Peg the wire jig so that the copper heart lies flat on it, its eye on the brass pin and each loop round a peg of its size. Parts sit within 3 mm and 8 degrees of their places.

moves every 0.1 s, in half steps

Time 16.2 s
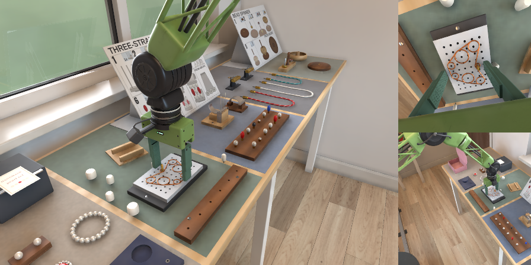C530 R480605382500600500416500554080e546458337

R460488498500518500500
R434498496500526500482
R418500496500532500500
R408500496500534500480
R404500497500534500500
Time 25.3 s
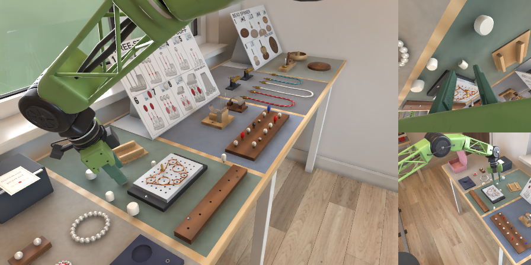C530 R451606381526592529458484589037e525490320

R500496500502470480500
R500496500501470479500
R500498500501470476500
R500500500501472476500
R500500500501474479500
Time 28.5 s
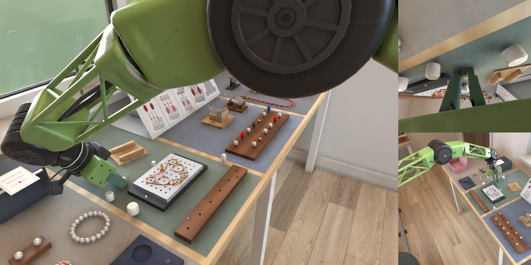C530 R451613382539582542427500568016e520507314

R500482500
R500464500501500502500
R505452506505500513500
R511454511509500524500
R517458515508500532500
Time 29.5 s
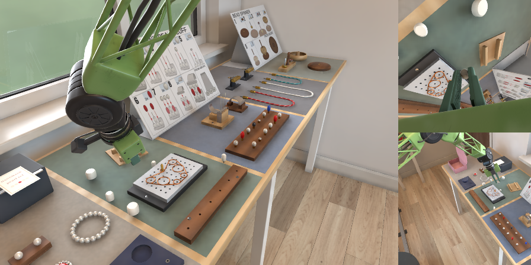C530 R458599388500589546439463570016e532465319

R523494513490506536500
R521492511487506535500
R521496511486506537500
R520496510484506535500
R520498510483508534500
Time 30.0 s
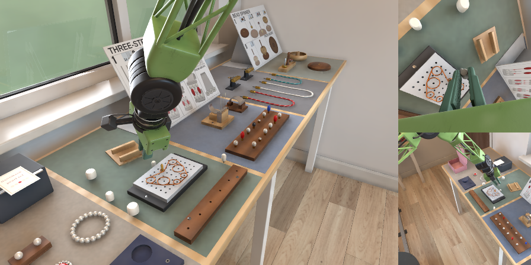C530 R464597390473589537457455578016e542453328

R520496510482508535500
R520498510480508533500
R519500508479508532500
R519500505478506530500
R522498506476506531500
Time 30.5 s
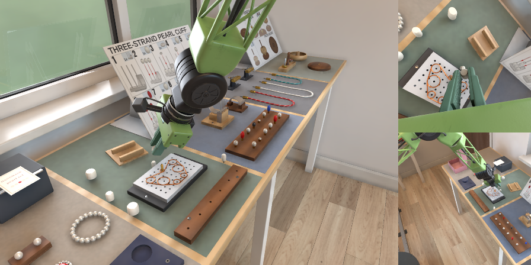C530 R469597393450583523476461589016e551448338

R519500505475506530500
R518502506474508528500
R518502506474506528500
R518502506474506528500
R515504506473504527500
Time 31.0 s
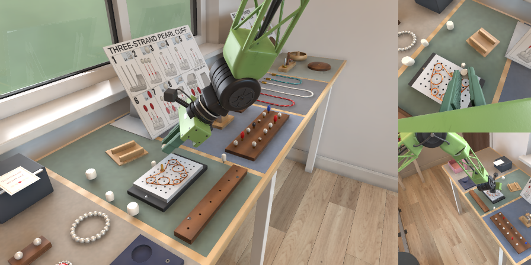C530 R473597394431572509490479597016e559450349

R514506505471504525500
R514508505470504526500
R512512503471502525500
R508518501481500518500
R503524500491500507500
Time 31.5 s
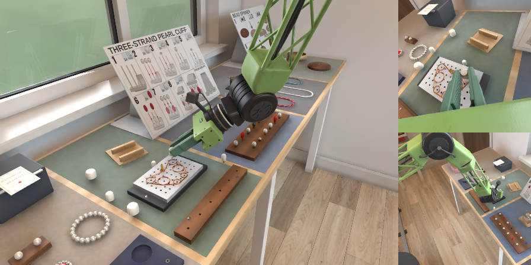C530 R476600395418558496494499600016e564459360

R499516498
hold
hold
hold
R500504500
R500506500
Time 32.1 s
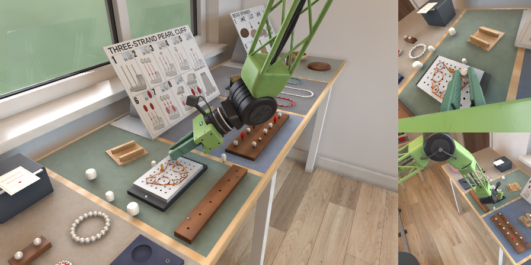C530 R476602395418558495494500600016e564462361

R500508500
R500508500
R500508500
R498508501
R498508501
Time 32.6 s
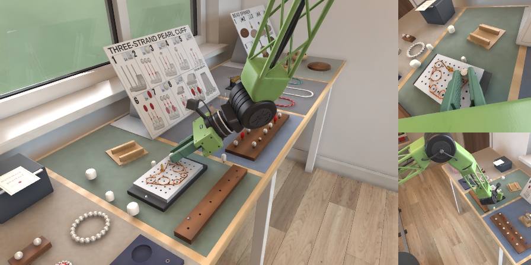C530 R476604395418558495494500600016e564464361

R500506500
R500504500
hold
hold
hold
R500500500500500500510
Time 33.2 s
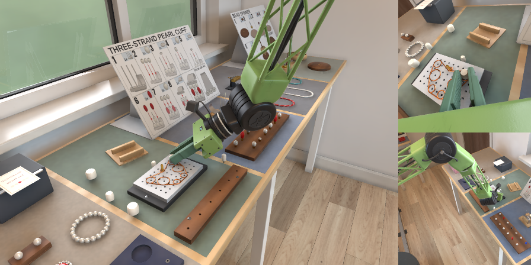C530 R476605395418558495494500600016e563464362

R500500500500500500507
hold
hold
R500498500
R500488500
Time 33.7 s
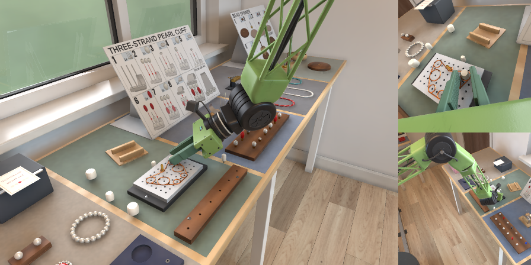C530 R476605395418558495494500600023e563464362

R500476500
R498474504504508492500
R495482507509516483500
R494490505513520475500
R493496508513522472503
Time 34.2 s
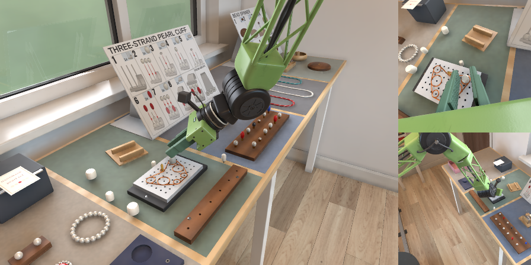C530 R475600396427568508505493600023e562456355

R492498509511522471500
R489500506511522471503
R489500506508524471500
R491502505505524471500
R491502505502524470500
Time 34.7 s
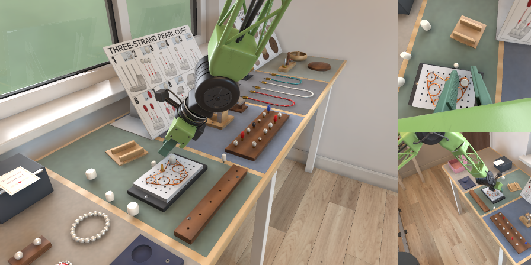C530 R473600398450582526522483596027e555450344

R491502505499524470503
R487502503497524470500
R487504503492524471500
R488506497486524473500
R489506496483524475504
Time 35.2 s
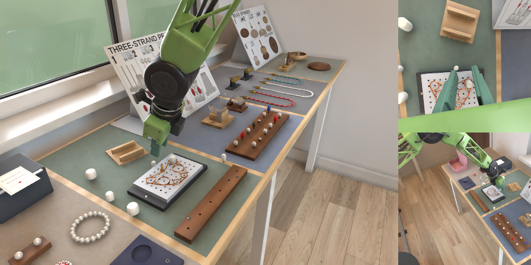C530 R470600398476593528536482591030e547454337

R488506497480522478500
R488506494478520479500
R487506490474518483500
R487508490472516487500
R491510492474514490500
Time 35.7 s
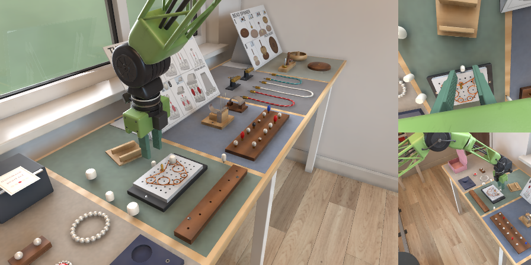C530 R466602396497600507551495586034e543466339

R494510492479510493500
R496504495488504497500
hold
hold
hold
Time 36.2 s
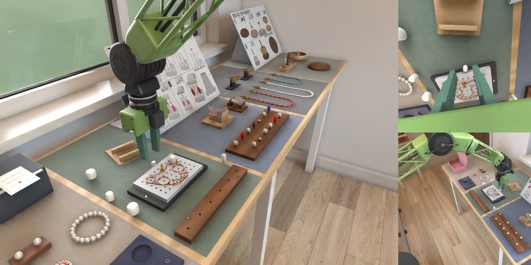C530 R466603395500600500554500584034e543472341

R501514502500500500490
R503526500
R502534499
R500530500
R498524501
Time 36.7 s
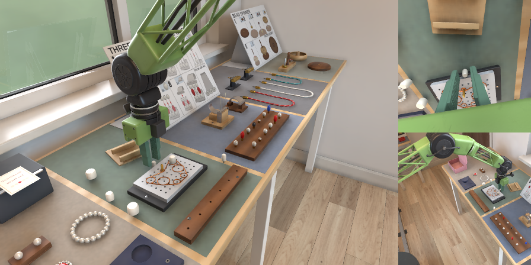C530 R466610395500600500554500584024e542476342

R500516500
R500506500
hold
R500502500500500500484
hold
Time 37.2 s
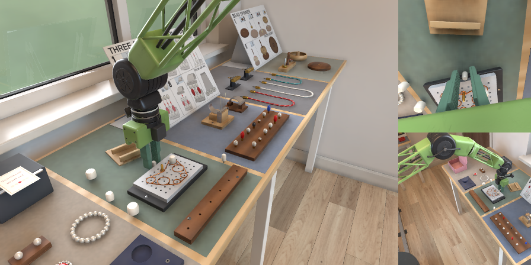C530 R466611395500600500554500584018e541478342

hold
hold
R500496500
R500482500
R503464498
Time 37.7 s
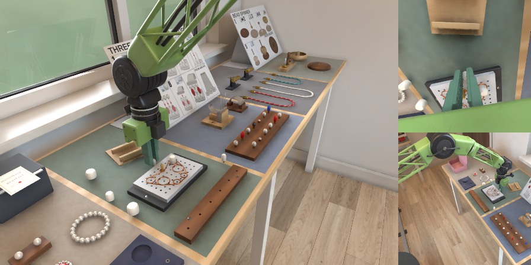C530 R466610395500600500554500584010e542477342

R515440483
R530426467
R548438445
R561470429
R560510430
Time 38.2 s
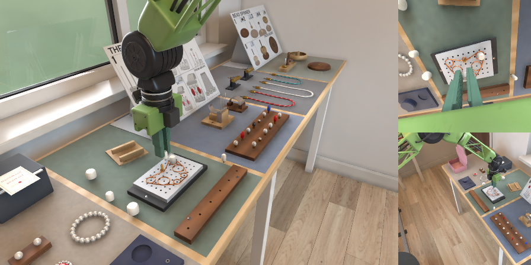C530 R476596384499600500554500584010e546455336

R550534443
R530544467
R510536487
R502520499
R500508500
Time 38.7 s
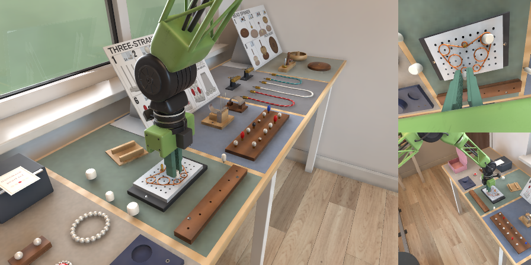C530 R483604377500600500554500584010e546454334

hold
hold
hold
R500502500
R500506500
R500508500
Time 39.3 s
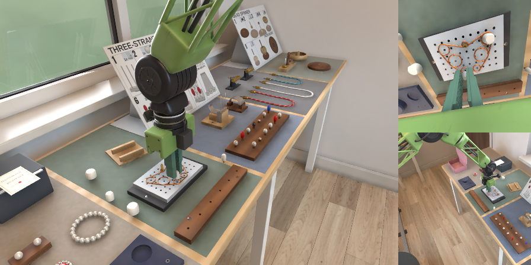C530 R483605376500600500554500584010e546454334

R500508500
R500510500
R500510500
R502510499
R502508499
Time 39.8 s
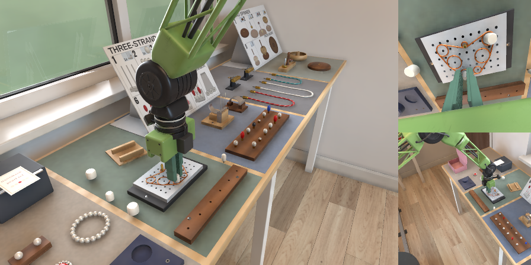C530 R483607376500600500554500584010e545456335

R500506500
hold
hold
R500502500500500500507
hold
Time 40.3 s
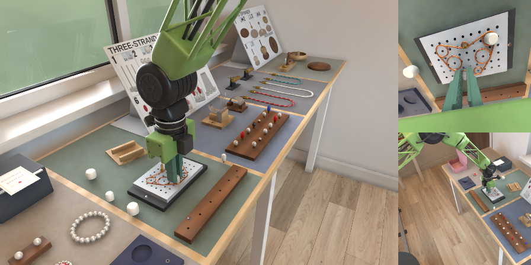C530 R483608376500600500554500584013e545456335

hold
hold
R500492500
R500478500
R491470492500500500505
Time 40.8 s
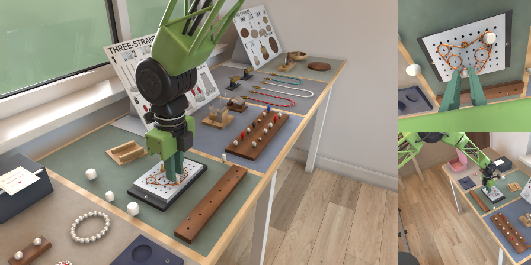C530 R483605376500600500554500584020e545455334

R476472476
R455480456500500500512
R439486439
R428494432500500500516
R431504435
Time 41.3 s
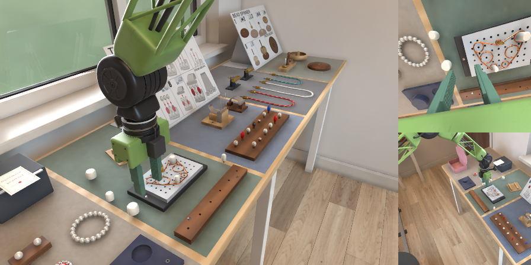C530 R468601362500600500554500584046e540454324

R448508450
R467512468
R485510484
hold
R498500497
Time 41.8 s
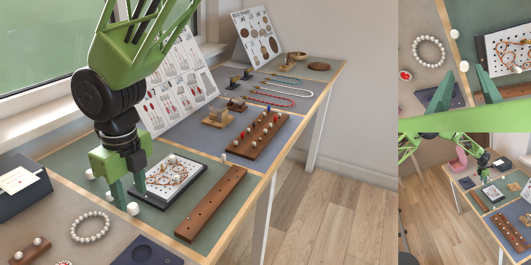C530 R462603356500600500554500584046e535458319

hold
hold
hold
R501512502500500500490
R501526502
R501534502
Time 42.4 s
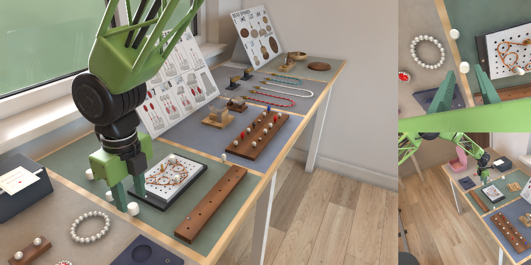C530 R462606356500600500554500584036e534460319

R500530500
R500524500
R500516500
R500506500
hold
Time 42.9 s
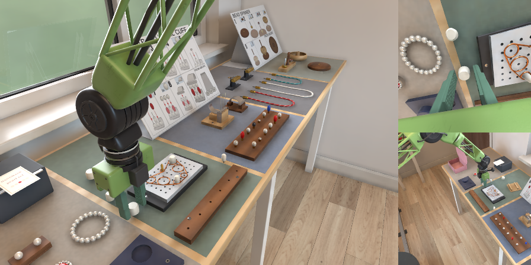C530 R462611356500600500554500584036e533464320

R500500500500500500483
hold
hold
hold
hold
hold
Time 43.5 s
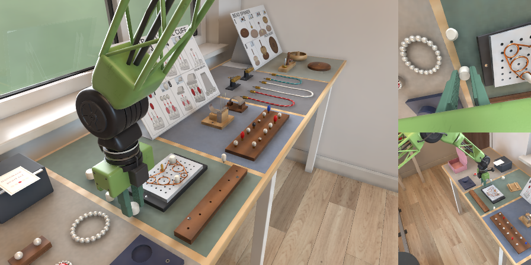C530 R462611356500600500554500584023e533464320

R500498500500500500495
R500486500
R502472503
R513456520
R528452542
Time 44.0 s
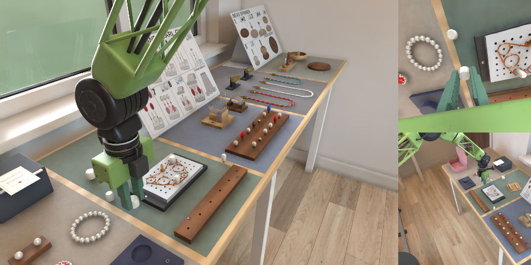C530 R463607357500600500554500584023e535460320

R544462562
R551478575
R548500571
R540512558
R524518534
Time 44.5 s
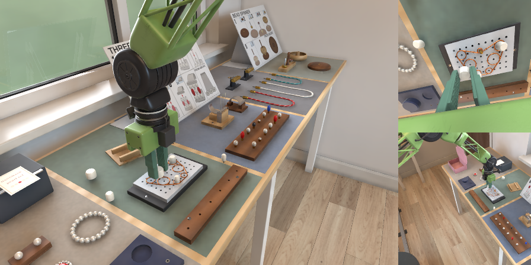C530 R475602375500600500554501584023e543456331

R510520513
R501514502
hold
hold
R500500500
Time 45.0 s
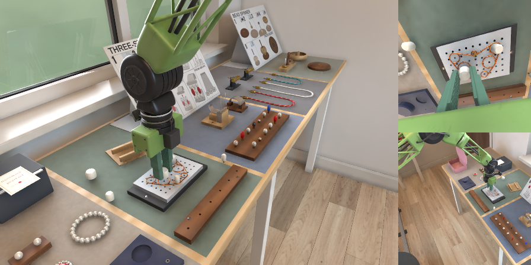C530 R476604376500600500554500584023e543457333

hold
R500504500
R500506500
R500510500
R500508500
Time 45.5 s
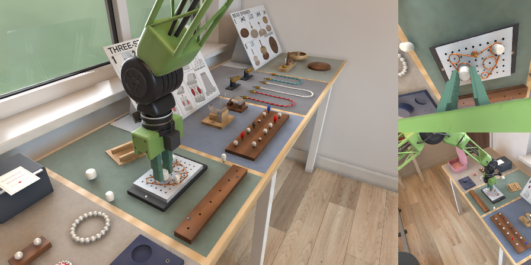C530 R476606376500600500554500584023e543458333

R500508500
R500508500
R500510500
R500510500
hold
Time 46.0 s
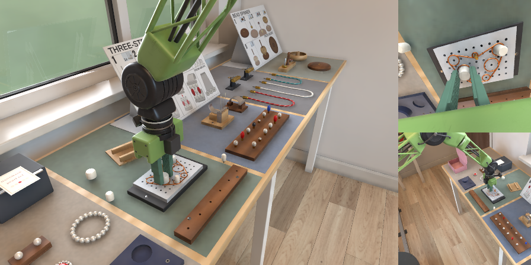C530 R476608376500600500554500584023e542460333

hold
R500502500500500500510
R500502500500500500507
hold
hold
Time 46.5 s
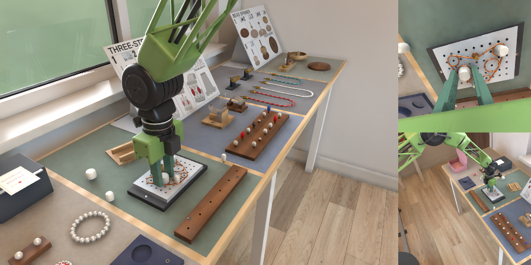C530 R476608376500600500554500584030e542460334

R500498500
R500488500
R498474501
R489464496500496500500
R474462490500492500504
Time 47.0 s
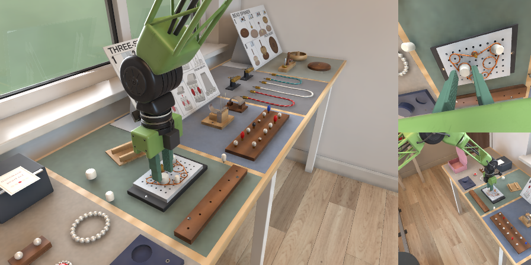C530 R475604376500600500553500585030e543457333

R447470481500486500500
R426480474500482500507
R414496468500480500500
R414502468500480500500
R424512471500482500500
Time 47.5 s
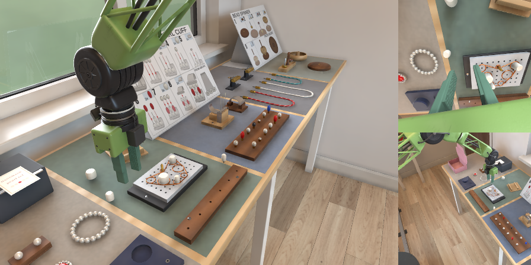C530 R459599370500600500540500591037e536464325

R437518478500484500500
R460520485501488502500
R479518493501494502503
R493510498
hold
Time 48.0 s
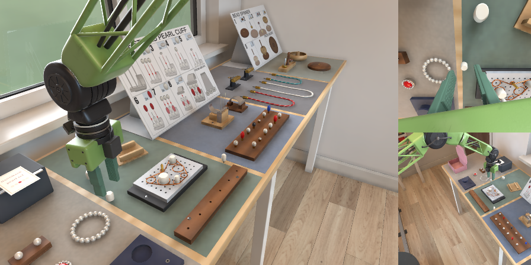C530 R447604366500600500530500595040e531473322

hold
hold
hold
hold
R500514500500500500489
R500526500
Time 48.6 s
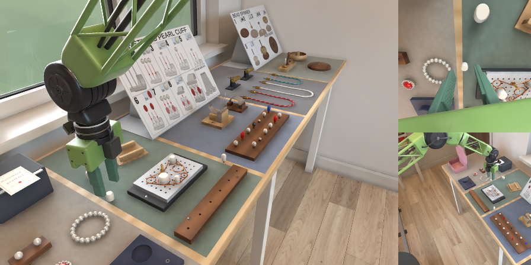C530 R447604366500600500531500595039e531474322

R500534500
R500530500
R500524500
R500516500
R500506500
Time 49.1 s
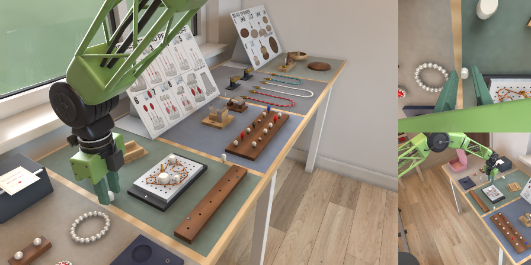C530 R447611366500600500531500595029e529479323

hold
R500500500500500500483
hold
hold
hold
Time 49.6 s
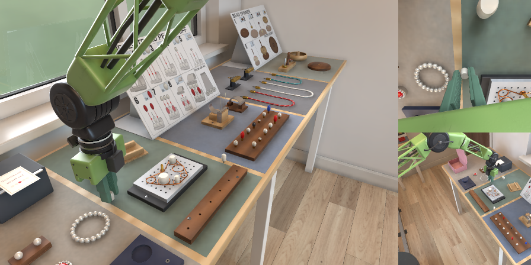C530 R447612366500600500531500595016e529479323

R498498501
R498486501
R504472502
R524456511500508500500
R544452524500516500500
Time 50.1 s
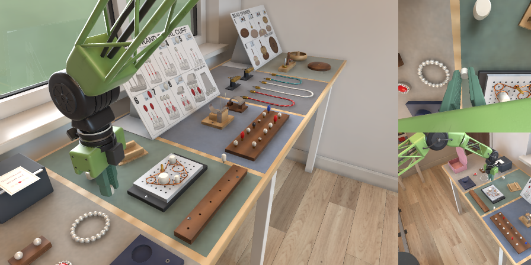C530 R449606366500600500533500595016e531474323

R567462537500522500500
R578478541499526498500
R572498540499524498500
R559512533499520498500
R535518518500514500500
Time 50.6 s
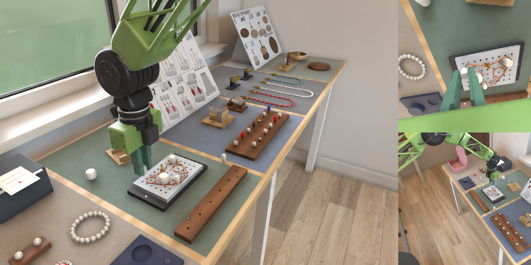C530 R466602376500600500551500586016e540462331

R516518508
R503514500
hold
hold
hold
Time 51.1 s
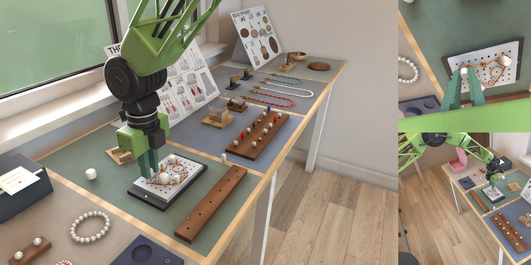C530 R468605377500600500554500584016e540463332

hold
R500502500
R500506500
R500510500
R500510500
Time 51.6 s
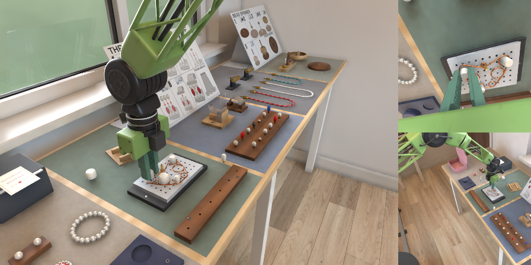C530 R468606377500600500554500584016e540464332

R500508500
R500508500
R500510500
R500510500
hold
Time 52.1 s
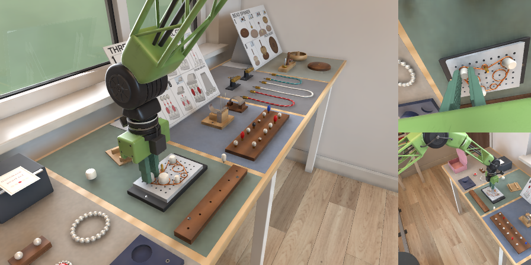C530 R468608377500600500554500584016e540465332

hold
hold
R500502500500500500510
R500502500500500500507
hold
hold
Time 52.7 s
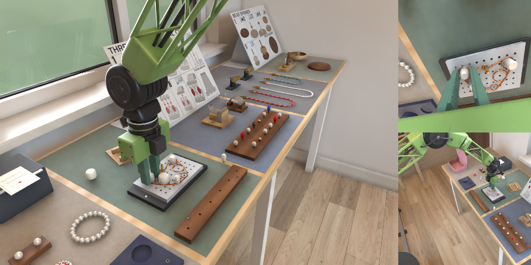C530 R468609377500600500554500584023e539466333

R500496500
R500484500
R497470500
R481462505
R457462511500500500510
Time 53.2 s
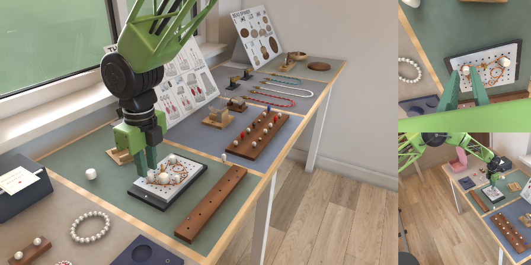C530 R467603378500600500554500584023e540463332

R427470517
R406482520500500500516
R404496520
R408502519500502500506
R420504517
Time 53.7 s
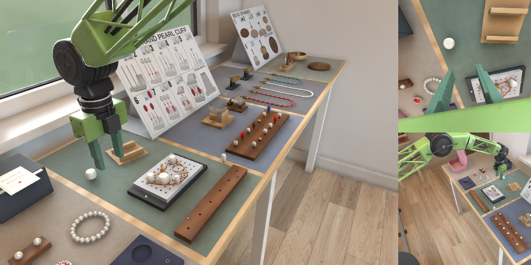C530 R442599383500600500554500584046e533482331

R430512514
R440516514
R453520511
R468524508
R485516504
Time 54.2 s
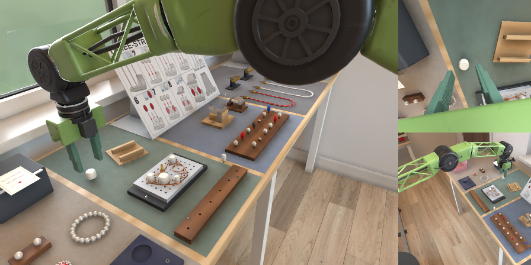C530 R430603385500600500554500584046e528511330

R494508502
hold
hold
hold
hold
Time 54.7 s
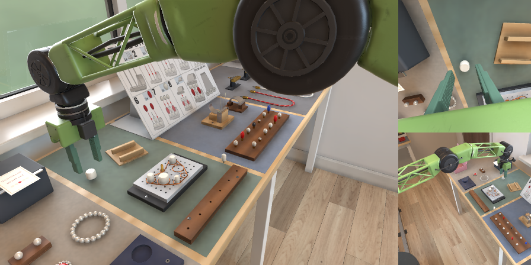C530 R430603385500600500554500584046e528513330

R500514500500500500489
R500526500
R500534500
R500530500
R500522500
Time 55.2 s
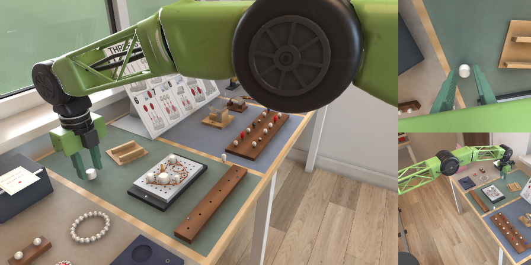C530 R430610385500600500554500584035e527518330

R500516500
hold
hold
R500500500500500500484
hold
hold
